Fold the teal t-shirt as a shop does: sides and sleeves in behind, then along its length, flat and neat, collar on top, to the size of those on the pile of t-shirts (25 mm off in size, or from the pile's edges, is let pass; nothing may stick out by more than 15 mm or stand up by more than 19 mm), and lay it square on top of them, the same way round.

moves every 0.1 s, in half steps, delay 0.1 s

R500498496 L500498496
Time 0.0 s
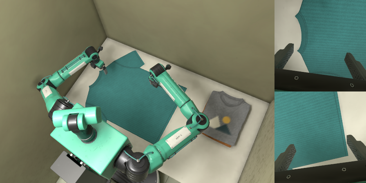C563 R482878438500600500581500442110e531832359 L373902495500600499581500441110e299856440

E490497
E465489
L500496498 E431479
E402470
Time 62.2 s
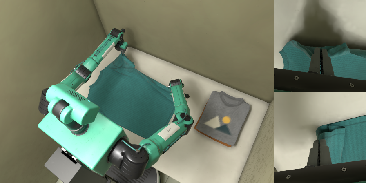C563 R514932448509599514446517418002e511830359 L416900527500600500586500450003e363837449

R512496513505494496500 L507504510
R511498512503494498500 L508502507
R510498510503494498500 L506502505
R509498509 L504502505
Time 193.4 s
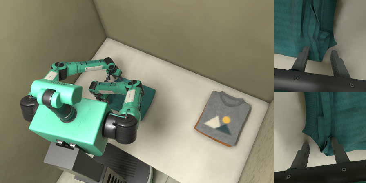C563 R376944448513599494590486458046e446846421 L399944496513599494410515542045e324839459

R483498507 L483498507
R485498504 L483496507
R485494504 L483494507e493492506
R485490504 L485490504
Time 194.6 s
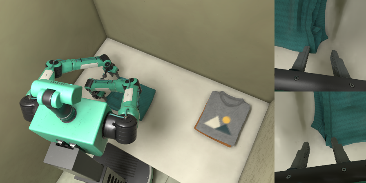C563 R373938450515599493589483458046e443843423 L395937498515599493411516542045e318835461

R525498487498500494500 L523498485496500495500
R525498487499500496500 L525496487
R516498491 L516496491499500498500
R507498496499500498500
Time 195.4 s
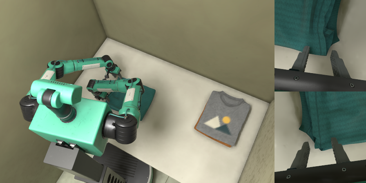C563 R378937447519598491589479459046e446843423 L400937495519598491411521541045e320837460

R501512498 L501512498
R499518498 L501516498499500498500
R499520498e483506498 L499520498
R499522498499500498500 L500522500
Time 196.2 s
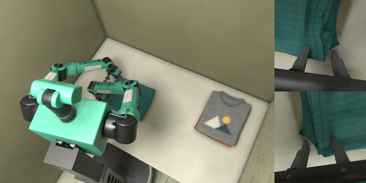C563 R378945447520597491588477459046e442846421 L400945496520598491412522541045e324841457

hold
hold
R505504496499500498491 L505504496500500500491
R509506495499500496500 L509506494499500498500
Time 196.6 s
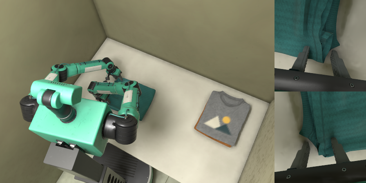C563 R378946447520597490588478459046e441846421 L400946496521597490412523541045e324842457

R507506496499500496500
L505504497499500498500
hold
hold
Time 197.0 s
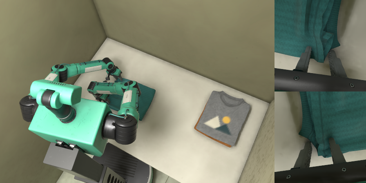C563 R378946447522597490588476459037e441847421 L401946496522597490412524541037e324842457

hold
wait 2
R507506496499500498490 L505504495499500498492
R511506493498500494490 L509504494498500494500
R511504493498500492500 L511504493498500492500
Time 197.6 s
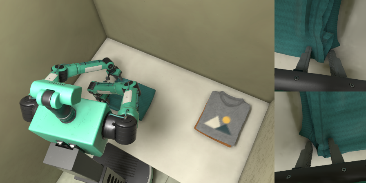C563 R379946447521597490588476459027e441847421 L401946496522597490412524541029e325843457

R511504493496500493500
hold
L507504494
R511506493499500498500
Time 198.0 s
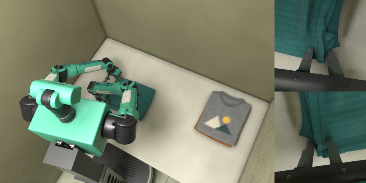C563 R379946447524596489587473459028e440847421 L401946496524596489413527541029e324843456

L507504494499500498500
hold
hold
R514506492496500493492 L511504493496500495490
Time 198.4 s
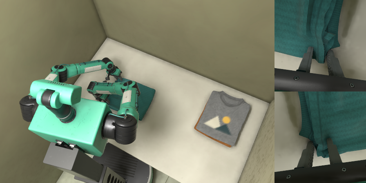C563 R379946447524596489587474459028e440847421 L401946496524596489413527540029e324843456

R518506491495500489500 L514504492495500491490
L511504493498500492500
hold
hold
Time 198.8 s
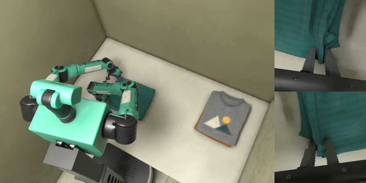C563 R380946446528595487586470460020e439847420 L403946495529595487414531540019e324844455

hold
L503506495500500500503
hold
L501506496
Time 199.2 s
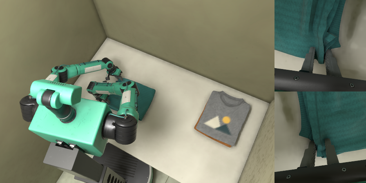C563 R380946446528595487586469460020e438847420 L403946495529595487414532540022e324844455

hold
R511506495496500495492 L503506495499500498490
R512506492496500493500 L504506493498500494490
R512506492498500492500 L506506492498500494500
hold
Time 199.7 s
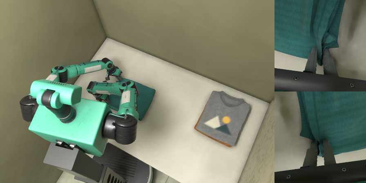C563 R381946446530594486586467460013e437847420 L404946495531594486415534539013e323845455

hold
hold
hold
R507504496498500499503
hold
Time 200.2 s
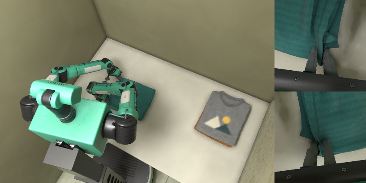C563 R381946446531594486585466460013e437847420 L404946495532594486415535539013e323845455

hold
R505506496500500500497
hold
hold
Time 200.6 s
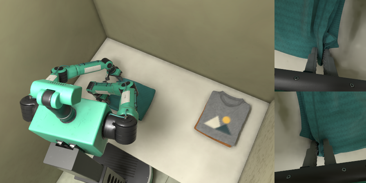C563 R381946446532594485585465460013e437847420 L404946495532594486415535539013e323845455

hold
R507506496499500498493 L505506495498500499493
R509506495499500498493 L506506492498500499493
L504506493
hold
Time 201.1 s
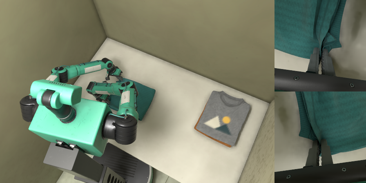C563 R382946445532593485585464461005e437847420 L405946494533593485415536539006e324846454

hold
R506506498500500500490
hold
hold
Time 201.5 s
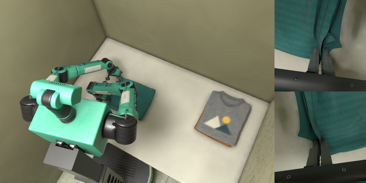C563 R382946445533593485585464461004e436847420 L405946494533593485415536539006e324846454

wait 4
R506502498501500504500 L500502494501502504500
R505496496504500507500 L500496494505502509500e507486511
R505490496505500511500 L502488493505500511500
R503482497506500513500 L503482495506500513500
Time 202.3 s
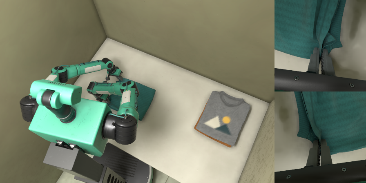C563 R382946445531594486585466460004e439847421 L405945494530594486415533540006e324844456

R503478495506500513500e538486510 L500480494506500513490
R503480495506500513500 L501476496506500513500
R501482496505500511500 L501480496505500511500
R499484498505500509500 L501484498505500509500
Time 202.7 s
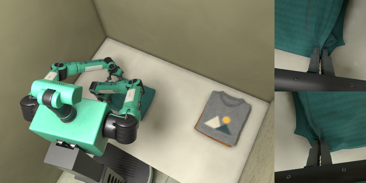C563 R383942445521597490588476459004e448844422 L405942494521597490412523541005e324840459

hold
R501496498 L501496496
hold
hold
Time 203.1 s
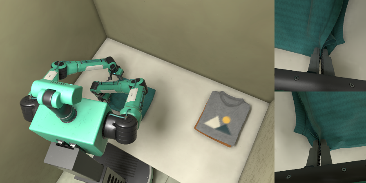C563 R383940445518598492589481459004e452844423 L405940493517598492411519541005e325838460

hold
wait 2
R501504498501500504540 L501502498501500504540
R503506495504500507540 L501504498504500507540
R503506495504500507539 L499504498504500507540
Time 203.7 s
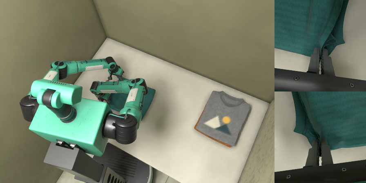C563 R383940445517598492589482459017e452844422 L405940493516598492411518541007e325838460

R499502498502500506500 L496502501504500505527
R496500499501500504500 L492502502503500503500
R496500499503500503500 L490500503501500504500
hold
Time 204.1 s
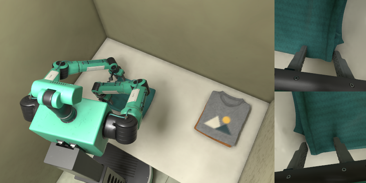C563 R383941445512599494590486459056e455845422 L404941494512599495410514542056e327838460

L499498498
R501500498
hold
L499498498
hold
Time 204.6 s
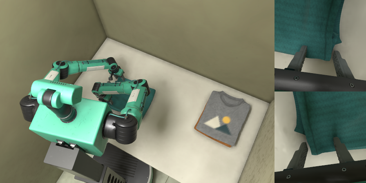C563 R382942445511599495590487458056e455845421 L404941494511599494410513542056e327838460

R499500498 L499500498500500500504
R500504500501500502500 L498504499501500502500
R500508500 L496508499
R499510498 L498510499
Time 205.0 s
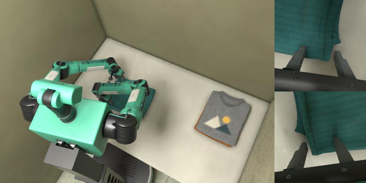C563 R382942445511599495590488458056e455845421 L403942494511599495410512542060e327838460

R499512496 L499512498
R499514498 L501514498
R501514498 L501514498
R501512498 L501512498
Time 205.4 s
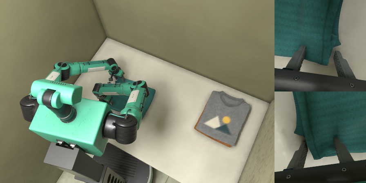C563 R382946445511599495590488458056e454847420 L403945494511599494410512542060e329840458

R500510500 L499508498
hold
hold
hold
